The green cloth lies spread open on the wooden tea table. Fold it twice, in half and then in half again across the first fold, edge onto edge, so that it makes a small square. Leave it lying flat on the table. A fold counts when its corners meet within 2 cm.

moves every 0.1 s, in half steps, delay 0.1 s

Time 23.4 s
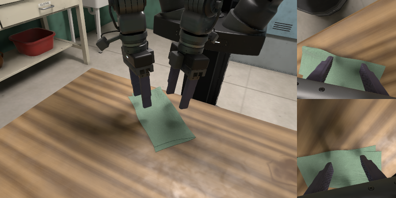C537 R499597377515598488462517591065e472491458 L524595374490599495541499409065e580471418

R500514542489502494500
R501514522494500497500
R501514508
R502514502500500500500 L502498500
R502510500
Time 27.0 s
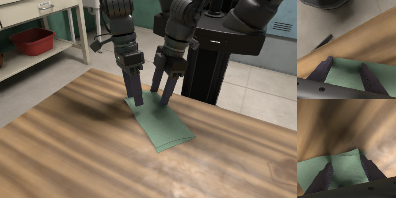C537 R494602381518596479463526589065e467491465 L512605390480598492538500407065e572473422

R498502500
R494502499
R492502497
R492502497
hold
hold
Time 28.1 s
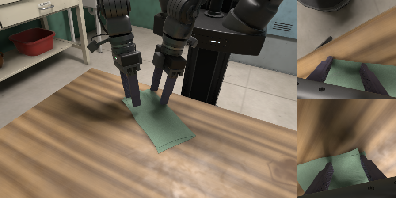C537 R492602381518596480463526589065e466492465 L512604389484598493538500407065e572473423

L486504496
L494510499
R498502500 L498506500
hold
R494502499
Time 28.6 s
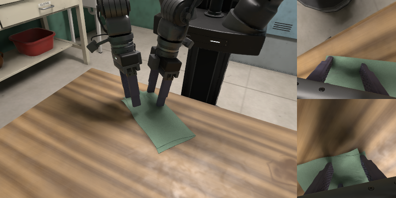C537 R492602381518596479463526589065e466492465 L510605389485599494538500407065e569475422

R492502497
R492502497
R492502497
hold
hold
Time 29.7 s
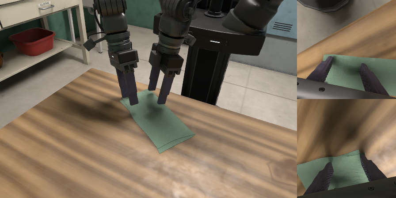C537 R490601381519595474459532586065e464491469 L511601386486599493538499407065e571473423

R500506512488492502500 L539480419495500493500
R504504503492496501500 L540484415495500493500
R507500495 L535486418495498493500
R510498489 L519496422495494491500
R510500487 L498506423495492489500
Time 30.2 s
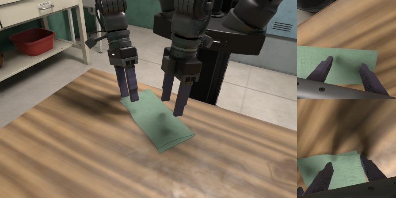C537 R490601382520592466454540580065e463489473 L521595364492599489538493408065e575475417

R510500487 L488512424495490489500
R510500487502500500500 L486510425497488492500
R507504491513498508500 L488512424497488492500
R507510495524498513500 L488516428495488491500
R505512497528500516500 L489516444497492494500
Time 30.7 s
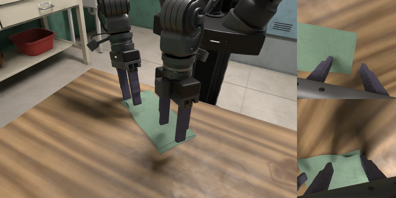C537 R492602379518594470453535581065e465490468 L518598342503599487546486412065e566492408

R502510500526500516500 L493514465497494495500
R502506500517500510500 L498508484
L501500496498500500500
R502500502
hold
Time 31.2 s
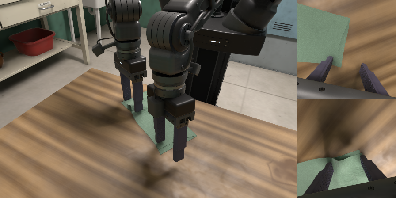C537 R492604378508599488450514585065e471492457 L517601334508599485549483415065e563505405

R502500500500500502500
R502504500503500505500 L502504498
R502506500509500505500 L505510497
R502506500509500505500 L506512499
R502506500507500505500 L504508501
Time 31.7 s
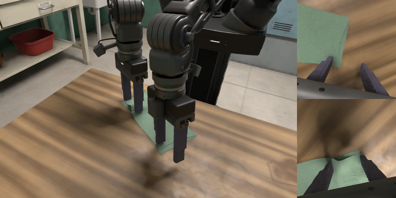C537 R492604378505600491450510586065e473493455 L517602333508599485549483415065e563506404

R502506500 L502502498
L505500497
L507500493
L507500491
L507500493
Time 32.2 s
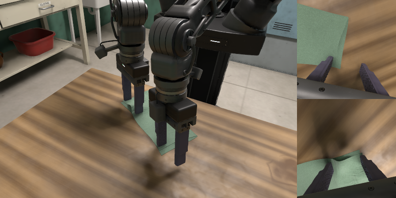C537 R492605378502600495450505586065e475494453 L518603332508599485549483415065e563507404

L505500495
L505500495
hold
hold
hold
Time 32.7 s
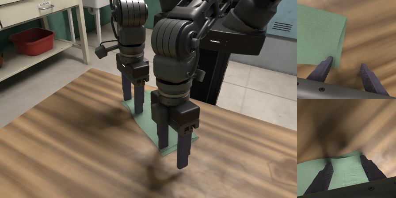C537 R492605378502600495450505586065e475494453 L519603330508599485549483415065e564508403

L504500499
L505500495
L507500493
L507500493
L505500493
hold
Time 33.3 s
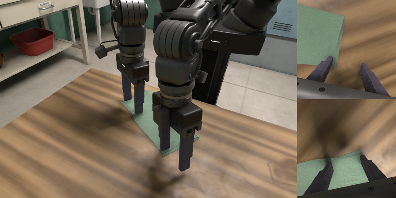C537 R492605378502600495450505586065e475494453 L520603329508599485549483415065e564509402

hold
hold
R502496502 L502490500
R502486500500500498500 L506482503
R502478498502500498500 L524472519501500504500
R503472494503500496500 L543466542505500511500
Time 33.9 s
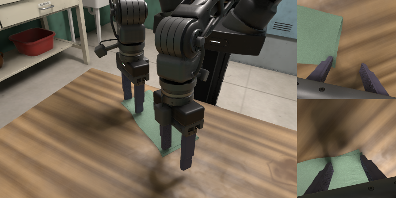C537 R493603378503600496450505586065e475494453 L521601329508599485549483415065e565508402

R506472487505500497500 L548466565506500515500
R507474481507500495500 L544472581506500515500
R512478469507500495500 L530480593508500513500
R513480461507498495500 L515486599508500513500
R516484458507498495500 L497494596507500511500
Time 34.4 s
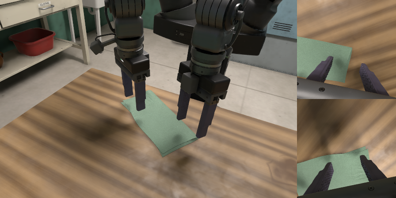C537 R495597372507600501450502586065e477496450 L530594349494599490551495414065e578480409

R518490458507500495500 L484500591507500507500
R518494460505500497500 L471502579
R517496464 L467504564502500502500e478490527
R514498474 L473504547
R511500481e527512481 L480502532
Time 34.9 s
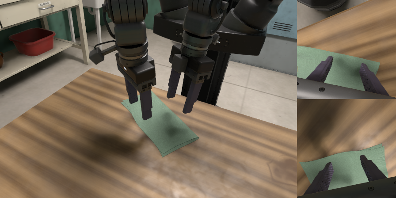C537 R499595361511599506449500586065e485506440 L524594370489599493551500414065e580471417

R505500491 L490500517
R504498499 L497500506
hold
hold
hold
hold
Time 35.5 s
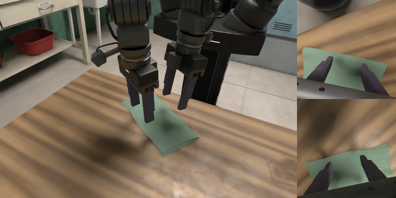C537 R500595359511599506449500586065e488507438 L522595372489599494551500414065e578471419

hold
R500500502 L500498502
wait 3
R507516505500498500500 L492520497497498504500
R513534510502496500500 L485540494495498507500
R509542507 L490544497497498504500
R504534503 L502536502502498498500
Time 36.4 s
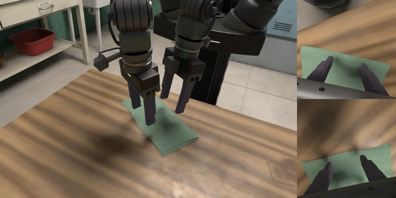C537 R501599360511599507448500585065e488509437 L520599372486599492552500414065e576474418

R502526502 L505526505503500494500
R500516502 L505518507503500494500
R500508502 L503508505
hold
hold
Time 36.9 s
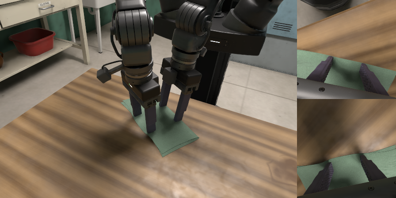C537 R501605360511599507448500585065e489511436 L521605372490599494552500415065e573477416

R500502502500500500490 L504504503500500500490
R500502502500500500490 L504504503500500500490
R500502502500500500490 L504504503500500500490
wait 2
R500502502500500500490 L502504502500502498490
R499502504500500500490 L502504502500502498490
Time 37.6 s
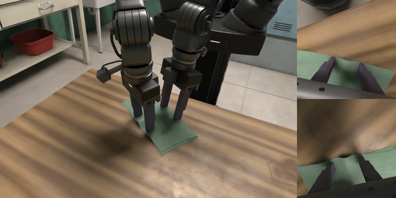C537 R501605360511599507448500585055e489512436 L521605372489599493553500415055e573477416

R499502504500500500490 L502504502500500500490
R502502502500500500490 L504504503500500500490
L503504505500500500490
R500502502500500500490 L503504505500500500490
R499502504500500500490 L503504505502500500490
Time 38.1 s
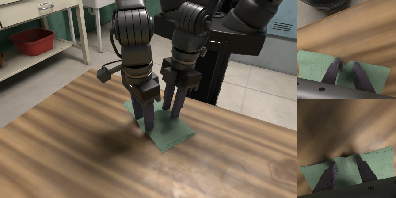C537 R501605360511599506448500585046e489511436 L521605372490599493552500415028e573477416

R500502502500500500490 L503504505502500500490
R500502502502500500490 L501504504500500500490
R500502502502500500495 L501504504500500498491
L504504503502500498495
hold
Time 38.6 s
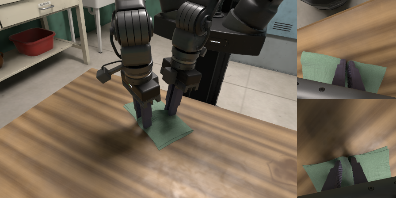C537 R501605360511599507447500585023e489512436 L521605372490599493552499415008e572477416

L504504503500500500500
R499502504500500502500
hold
hold
hold
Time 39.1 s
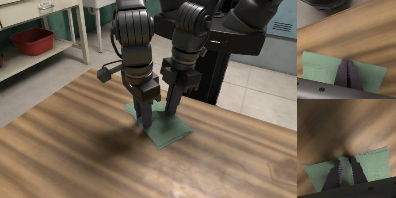C537 R501605360510599507447500585023e489511436 L520605372489599493552500415003e573478416

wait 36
R500502502500500500490 L503504505
R498500502500500500490
R498496502500500500490
R500494502
R500496502500502500490
R502498502500500500493
R500498502500500500495
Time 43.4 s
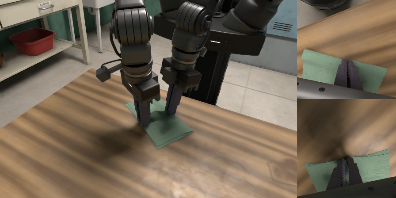C537 R501604360511599506448500585010e488511436 L520605372489599493552500415003e573477416

hold
hold
R500498502 L506494503
R500492502 L506482503
R500474502 L502464502
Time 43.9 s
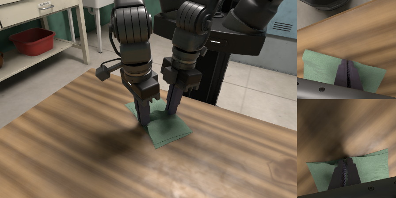C537 R501603360511599506448500585007e488511437 L521604372490599493552500415003e573477416

R499454504 L502450502498500498500
R502438502496500499500 L502438502496500497500
R500428500492500497490 L500428500494500497500
R493426493491506495500 L496428487491506495500
R482434481489514492500 L488436472489514492500
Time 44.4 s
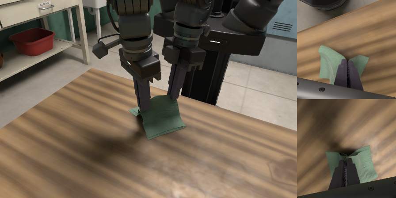C537 R501589360512599503448504586006e487503440 L521589372491599490551496414003e577470422

R470450468485520492500 L478450453485522492500
R463462459483526492500 L472464440483526492500
R460478456485530494500 L470478435485528492500
R462492456486530496500 L470492435487530494500
R469502463488524496500 L475502444488526496500
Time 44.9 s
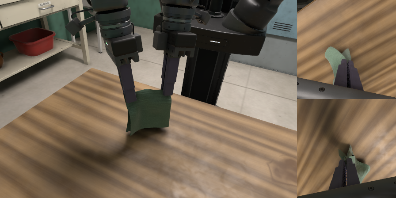C537 R492578350518598486469519593005e483500443 L514578357495598479530481407003e574472422

R477502475490518499500 L483504459492518499500
R487502488494510499500 L491502481494510501500
R496500497498504500500
R502498500
hold
